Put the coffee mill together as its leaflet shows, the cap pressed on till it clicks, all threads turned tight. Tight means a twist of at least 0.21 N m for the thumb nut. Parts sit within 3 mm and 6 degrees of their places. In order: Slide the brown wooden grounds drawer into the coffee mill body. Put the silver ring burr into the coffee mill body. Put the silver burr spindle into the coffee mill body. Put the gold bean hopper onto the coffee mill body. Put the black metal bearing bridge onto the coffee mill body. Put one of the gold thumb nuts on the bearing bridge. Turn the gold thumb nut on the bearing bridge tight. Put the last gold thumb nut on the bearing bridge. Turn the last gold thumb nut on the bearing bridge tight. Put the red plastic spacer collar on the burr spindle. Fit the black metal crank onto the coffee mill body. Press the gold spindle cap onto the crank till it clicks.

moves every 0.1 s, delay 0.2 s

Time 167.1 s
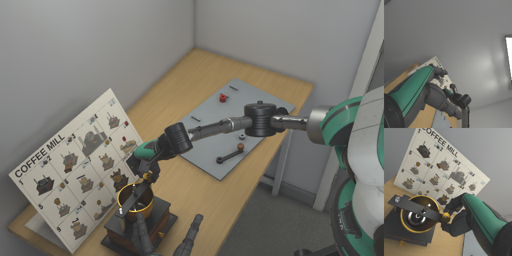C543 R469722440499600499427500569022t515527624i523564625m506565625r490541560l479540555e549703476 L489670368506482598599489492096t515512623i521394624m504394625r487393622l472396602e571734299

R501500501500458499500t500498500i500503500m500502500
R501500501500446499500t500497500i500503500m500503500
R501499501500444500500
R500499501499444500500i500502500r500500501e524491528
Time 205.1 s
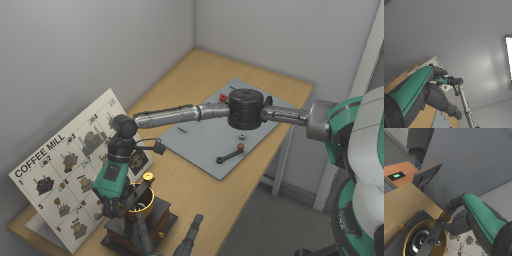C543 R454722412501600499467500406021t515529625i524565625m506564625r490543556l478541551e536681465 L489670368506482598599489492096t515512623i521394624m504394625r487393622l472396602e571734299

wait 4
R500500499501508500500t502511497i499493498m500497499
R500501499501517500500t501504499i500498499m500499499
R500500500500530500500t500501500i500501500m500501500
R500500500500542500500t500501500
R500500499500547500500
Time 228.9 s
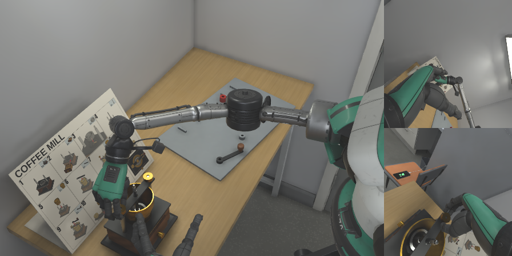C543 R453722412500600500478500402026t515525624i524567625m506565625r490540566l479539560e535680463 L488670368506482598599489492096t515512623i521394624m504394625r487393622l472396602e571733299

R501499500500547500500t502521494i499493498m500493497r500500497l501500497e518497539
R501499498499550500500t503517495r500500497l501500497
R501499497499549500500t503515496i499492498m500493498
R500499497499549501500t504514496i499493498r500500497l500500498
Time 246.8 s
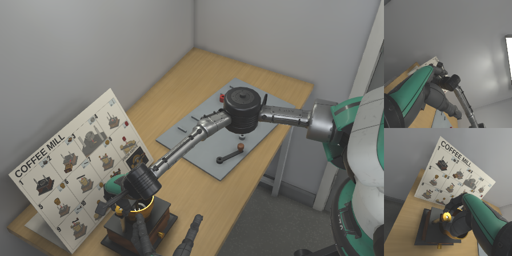C543 R454722412500600500432500573019t512530624i524563625m506565625r490543556l478542551e532673454 L489670368506482598599489492096t515512623i521394624m504394625r487393622l472396602e571734299

R501500500t500499500i500502500m500502500
Rt501499500i500502500m500502500
Rt501498500i500502500m500503500
Rt502493500i499505500m500505500r500499502l501498502
Rt503495500i499506500m500503500r500498506l500499503 L500500500
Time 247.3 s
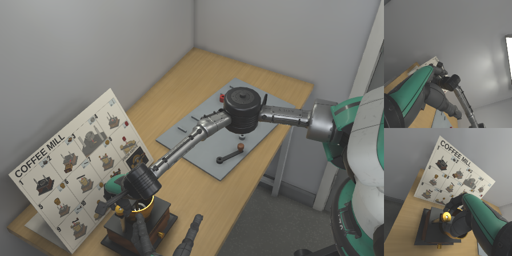C543 R454722412500600500433500574024t511528624i524566625m506568625r490543556l478542551e532673454 L489670368506482598599489492096t515512623i521394624m504394625r487393622l472396602e571734299

Ri499504500r500499505l501498506
Ri500501500r500499503l500499504
R500494500t501496500i500503500m500504500r500500502
R500485500r500500502l500500502
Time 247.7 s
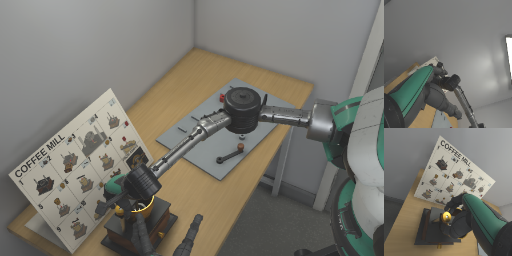C543 R454722412500600500433500574034t514523624i523572625m506571625r490541561l479540556e532673454 L489670368506482598599489492096t515512623i521394624m504394625r487393622l472396602e571734299

R503476506500500504500r500500502
R510470517500498510500r500500502
R517472531500497514500r500500502l500500501
R523478542500497515500e528493559
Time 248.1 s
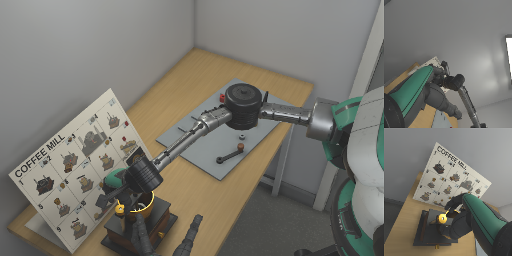C543 R454715413496600500433497574041t514519624i524574625m506575625r490541564l478539558e532671455 L488670368506482598599489492096t515512623i521394624m504394625r487393622l472396602e571734299

R525486547501497513500r500499501l501500501
R526491548502496511500r500499501
R525494549503496508500
R525496549504497505500
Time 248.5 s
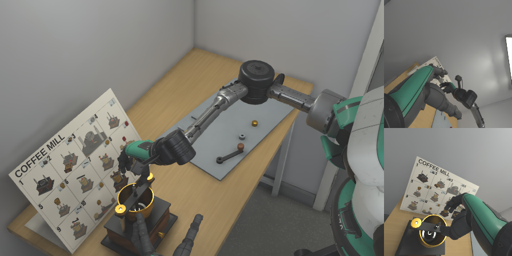C543 R462707428477597500431484571041t514519624i524575625m506575625r490541565l478539559e542669478 L489670368506482598599489492096t515512623i521394624m504394625r487393622l472396602e571734299

R525498549505497503500e543499535
R525500549505497501500
R524500549505497501500
R524503549505497500500
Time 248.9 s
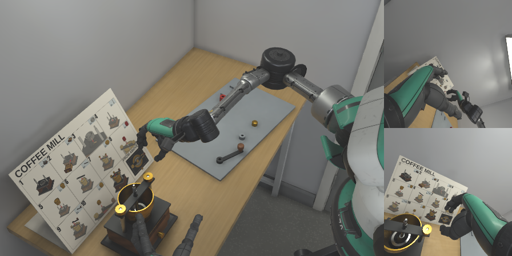C543 R473705451468595505429473565041t514519624i524575625m506575625r490540566l479539559e560670496 L488670368506482598599489492096t515512623i521394624m504394625r487393622l472396602e571734299

R524503549505497499500
R524504549505498498500
R524505549505498498500
R524506548505497498500
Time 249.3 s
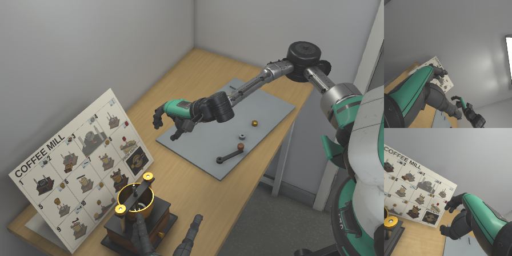C543 R483707471468594510426469560041t514519624i524575625m506575625r490540566l479539559e580671506 L488670368506482598599489492096t515512623i521394624m504394625r487393622l472396602e571733299

R524507548505497498500
R524508548505497498500e546504502
R524509548505497497500e543506499
R523510548505497497500
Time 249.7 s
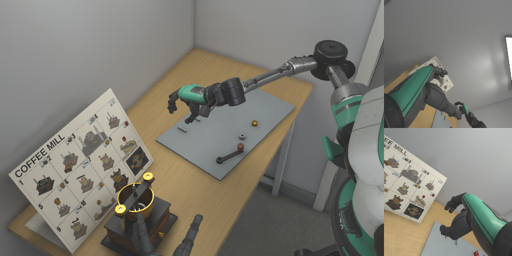C543 R493709492470594515423467555041t514519624i524575625m506575625r490540566l479539559e601672510 L489670368506482598599489492096t515512623i521394624m504394625r487393622l472396602e571733299

R523511548505498497500
R524513548505498497500
R524514547504497497500
R523514547504497496500e525501493
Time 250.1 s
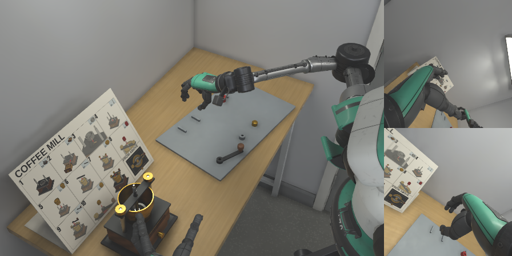C543 R502714512474594521420467549041t514519624i524575625m506575625r490540566l479539559e617674508 L489670368506482598599489492096t515512623i521394624m504394625r487393622l472396602e571734299

R522516547504497496500
R522517547504498496500
R522519546504498495500
R522520545503497494500
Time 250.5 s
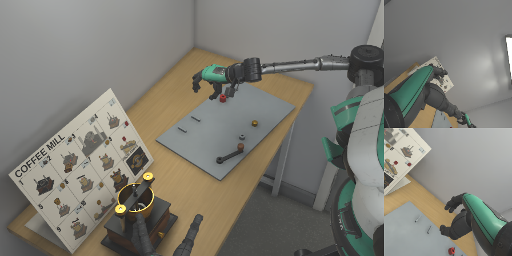C543 R512720532478594525416468543041t514519624i524575625m506575625r490540566l479539559e627674506 L489670368506482598599489492096t515512623i521394624m504394625r487393622l472396602e571734299

R521521544502497493500
R520523544502498492500
R519526542502498490500e489499504
R518529541501498488500e482500506
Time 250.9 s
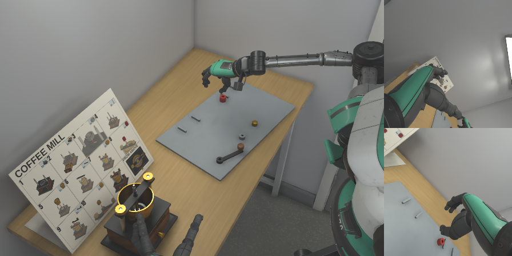C543 R521729551485595528411475539041t514519624i524575625m506575625r490540566l479539559e629670505 L489670368506482598599489492096t515512623i521394624m504394625r487393622l472396602e571734299

R515532537501499487500e477502507
R512534531500499486500
R508531522500499488500
R505526514500499492500
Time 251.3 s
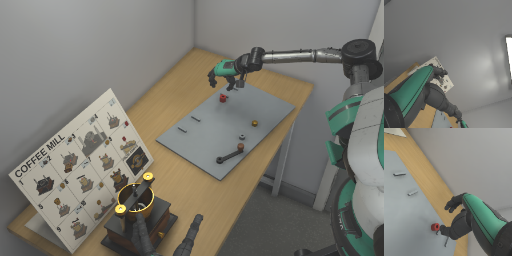C543 R528742567501596529407490537041t514519624i524575625m506575625r490540566l479539559e622670507 L489670368506482598599489492096t515512623i521394624m504394625r487393622l472396602e571734299

R503517507501500496500
R502507503501500498500
hold
hold
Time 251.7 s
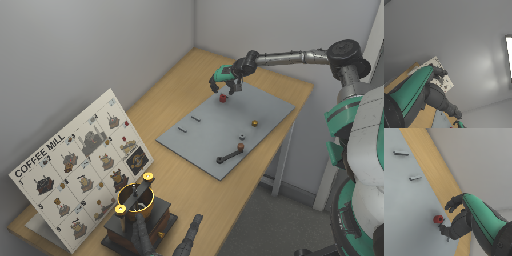C543 R530752573511595529407500536041t514519624i524575625m506575625r490540566l479539559e613672509 L488670368506482598599489492096t515512623i521394624m504394625r487393622l472396602e571734299

hold
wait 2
R499499499
hold
hold
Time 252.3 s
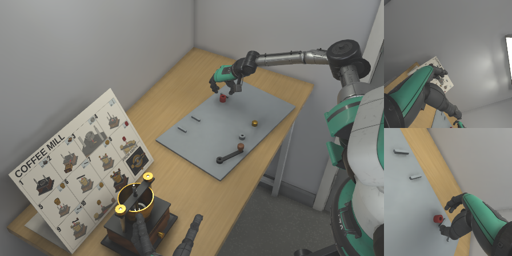C543 R531752573511595529407500536041t514519624i524575625m506575625r490540566l479539559e613672509 L489670368506482598599489492096t515512623i521394624m504394625r487393622l472396602e571734299

hold
R500508503
R499516506
R499522508
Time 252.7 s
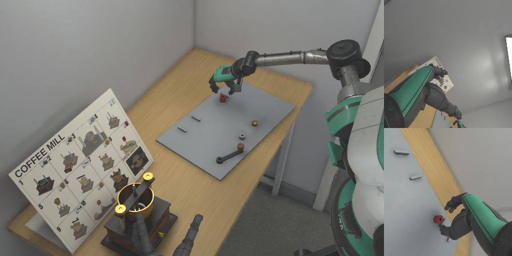C543 R530752572511595529407500536041t514519624i524575625m506575625r490540566l479539559e613672509 L489670368506482598599489492096t515512623i521394624m504394625r487393622l472396602e571734299

R500523508
R501519507
R502514505
hold
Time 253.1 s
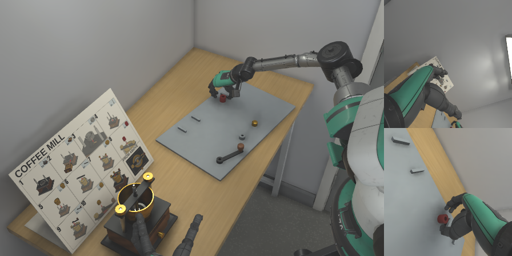C543 R530761576511595529407501536041t514519624i524575625m506575625r490540566l479539559e607674510 L488670368506482598599489492096t515512623i521394624m504394625r487393622l472396602e571734299

hold
R500500500
Rt501502500i500498500m500498500
Rt501508500i500492500m500492500
Rt500511500i500489500m500489500
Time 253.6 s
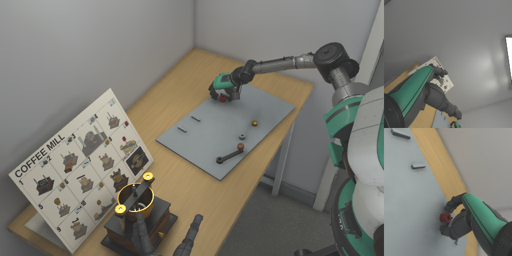C543 R531764576511595529407500536041t515519624i523574625m506575625r490540566l479539559e605675510 L489670368506482598599489492096t515512623i521394624m504394625r487393622l472396602e571734299

Rt500510500i500488500m500488500
Rt500508500i500495500m500495500
Rt500497500i501500500m500496500
Rt501503499i500498499m500499499
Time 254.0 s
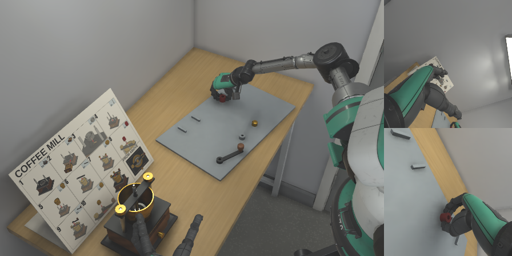C543 R530763576511595529407500536021t515528624i524564626m506564625r490540566l479539559e605675510 L489670368506482598599489492096t515512623i521394624m504394625r487393622l472396602e571734299

Rt501509497i499495498m500496498r500500497l500500498
Rt501512497i499494498
R500497500r500500497l500500497
R500493500i499494499m500496499r500500497
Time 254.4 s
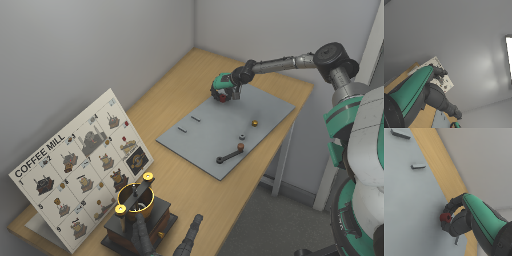C543 R530764576511595529407500536019t515529624i524563625m506563625r490540564l479540558e605675510 L489670368506482598599489492096t515512623i521394624m504394625r487393622l472396602e571734299

R500488500t500508498i499495499r500500497l501500498
R501486500r500500497l501501498
R501484500r500500497l500501498
R500485500l500500498
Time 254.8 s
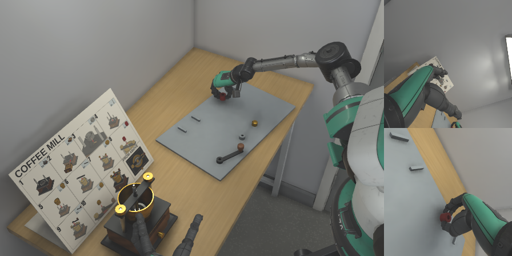C543 R530760577511595529407500536019t515529624i524563625m506563625r490540561l479540555e606674510 L489670368506482598599489492096t515512623i521394624m504394625r487393622l472396602e571734299

R500491500r500501497l500500498
hold
R500499500
Rr499501499l500501499
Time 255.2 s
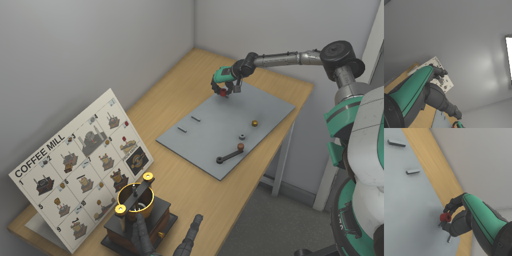C543 R531756577511595529407500536019t515529624i524563625m506563625r491540558l479540553e609673510 L489670368506482598599489492096t515512623i521394624m504394625r487393622l472396602e571734299

R500497499500499501500
R500488498500497504500
R499476494500494507500r500502499l500501499
R495465484501490509500
R491460472501487510500e532497494
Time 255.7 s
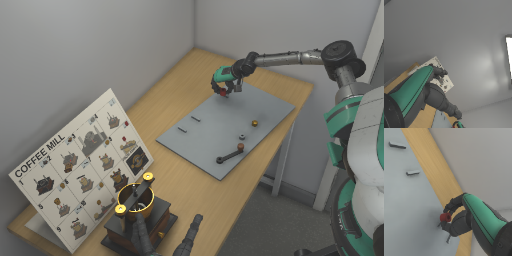C543 R530754576509595529406498534019t515529624i524563625m506563625r490541556l478541552e610673510 L488670368506482598599489492096t515512623i521394624m504394625r487393622l472396602e571734299

R486462463501486510500t501510498i499494499m500495498e530500493
R483467458501486508500t501511497i499494498
R481472455500486505500t501512497i499493498
R480474454500487503500t501513497i499492498m500493498
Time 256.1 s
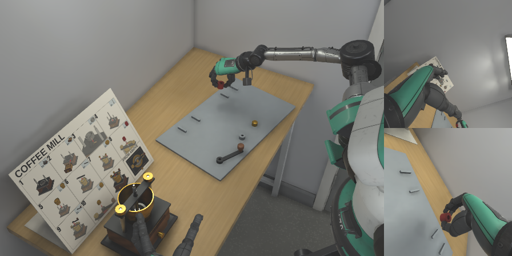C543 R526739566491595531403485518019t515529624i524563625m506563625r490543556l478542551e623671507 L489670368506482598599489492096t515512623i521394624m504394625r487393622l472396602e571734299

R479477452500487502500
R479478452499487501500
R478480451499487500500
R477481451499487500500
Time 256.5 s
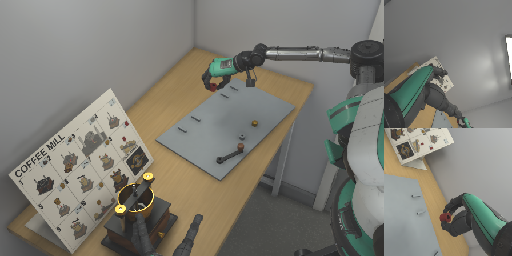C543 R518728547480594529402479499018t515529624i524563626m506562625r490543556l478542551e628669505 L489670368506482598599489492096t515512623i521394624m504394625r487393622l472396602e571734299

R477482451500487500500t501512497i499494498m500495498e492505503
R478482451500487500500t501510497i499495498
R478483450499487499500m500496498
R478485450499487499500
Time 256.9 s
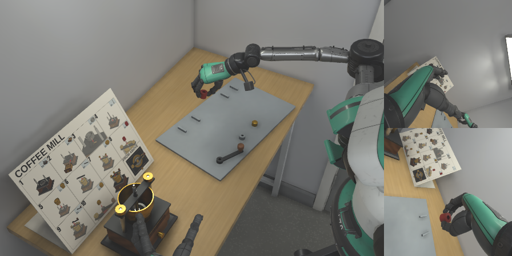C543 R509720527475594524404479481018t515529624i524562626m506562625r490543556l478542551e626670506 L489670368506482598599489492096t515512623i521394624m504394625r487393622l472396602e571734299

R477486450500487500500i499495499
R477486451500487500500
R477486451499487500500
R477486450499487500500
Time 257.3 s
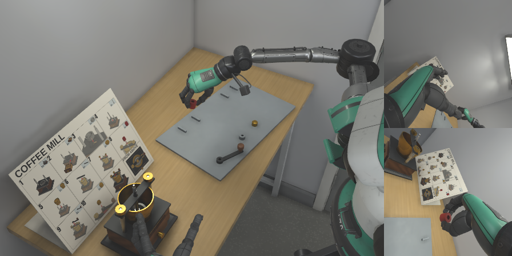C543 R499713506471594519409480464019t515529624i524563625m506562625r490543556l478542551e618670508 L489670368506482598599489492096t515512623i521394624m504394625r487393622l472396602e571734299

R477487450500488500500
R477488450500488500500
R477489450500487500500
R477489449500487500500
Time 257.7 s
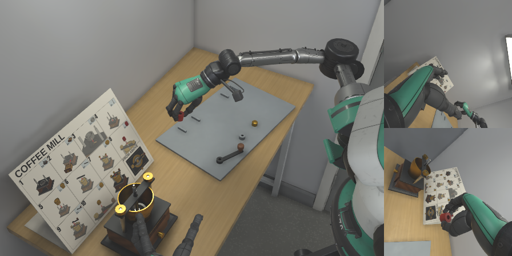C543 R490707485469594514417480448019t515529624i524563626m506562625r490543556l478542551e606671510 L489670368506482598599489492096t515512623i521394624m504394625r487393622l472396602e571734299

R477490449500487500500
R477491449501488499500
R477492449502488498500e455499488
R477493449502488498500e454496484
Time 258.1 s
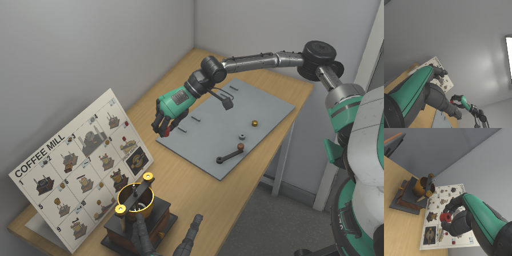C543 R480703464467594508428481433019t515529624i524563626m506562625r490543556l478542551e589673509 L489670368506482598599489492096t515512623i521394624m504394625r487393622l472396602e571734299

R476494448503488497500
R477499448505488496500t501511497i499493498m500494498
R478504452506489496500t501513497i499492498
R481510459507491496500m500493497
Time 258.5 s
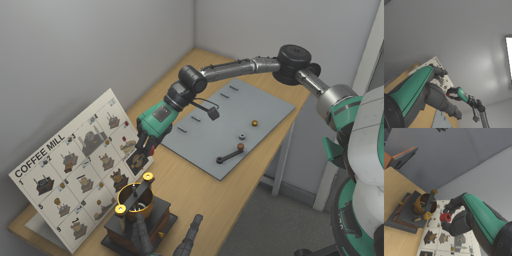C543 R471701443470595506440486421019t515529624i524563626m506562625r490543556l478542551e569672502 L489670368505482598599489492096t515512623i521394624m504394625r487393622l472396602e571734299

R488516474505494497500
R495518488503497499500t501514496
R500512498501499500500
R501504500t501510497i499495498m500496498
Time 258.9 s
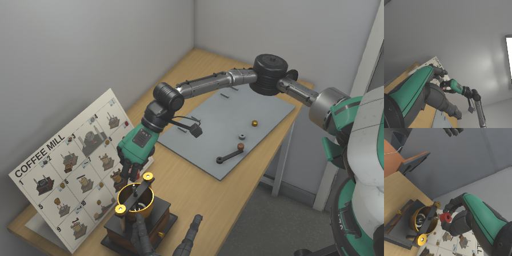C543 R463704426475596511451497413018t515529624i524562626m506562625r490543556l478542551e553672490 L488670368505482598599489492096t515512623i521394624m504394625r487393622l472396602e571734299

hold
hold
hold
R498501502499500497500
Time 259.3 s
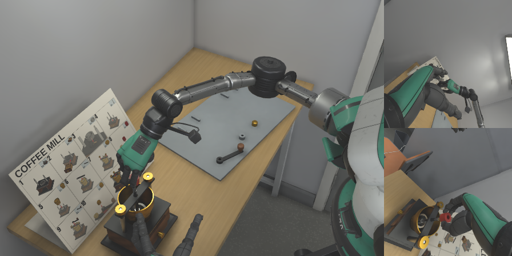C543 R463708425475596511452498412019t515529624i524563625m507562625r490543556l478542551e552673490 L489670368506482598599489492096t515512623i521394624m504394625r487393622l472396602e571734299

R496502502498500494500e495497495
R497504501
R499505500
R501505500
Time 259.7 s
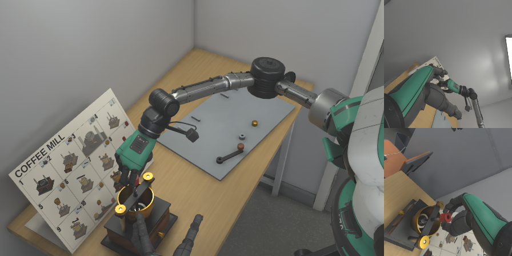C543 R462708426479597510452498412019t515529624i524563625m507562625r490543556l478542551e551673489 L489670368506482598599489492096t515512623i521394624m504394625r487393622l472396602e571734299

R501505500
R500506500
R500506500
R500505500
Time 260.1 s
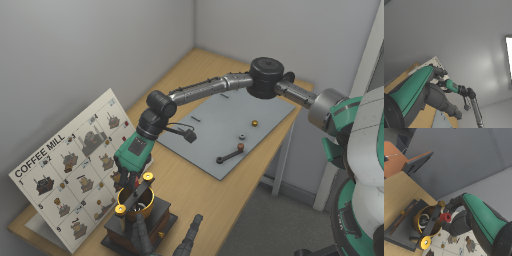C543 R462710426480597510452499412019t515529624i524563625m507562625r490543556l478542551e551673488 L489670368506482598599489492096t515512623i521394624m504394625r487393622l472396602e571734299

R500505500
R500505500
R501506500
R501506500
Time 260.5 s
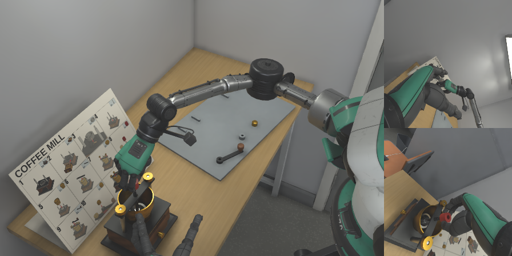C543 R462713426480597510452499412019t515529624i524563625m507562625r490543556l478542551e551674489 L488670368506482598599489492096t515512623i521394624m504394625r487393622l472396602e571734299

R500506500
R500504500
R500503500
R500502500
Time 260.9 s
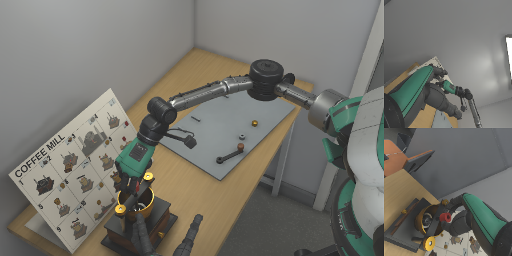C543 R462715426480597510452499412019t515529624i524563625m507562625r490543556l478542551e551675489 L489670368506482598599489492096t515512623i521394624m504394625r487393622l472396602e571734299

R500502500
R500502500
R500502500
R501503500t502510498m499496499
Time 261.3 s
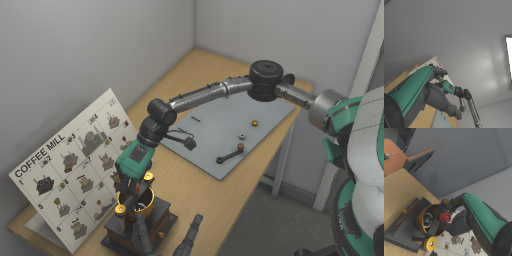C543 R462717426480597510452499412019t515529624i524563625m507562625r490543556l478542551e551675489 L489670368506482598599489492096t515512623i521394624m504394625r487393622l472396602e571734299

R501505500
R500506500
R500506500
R500505500
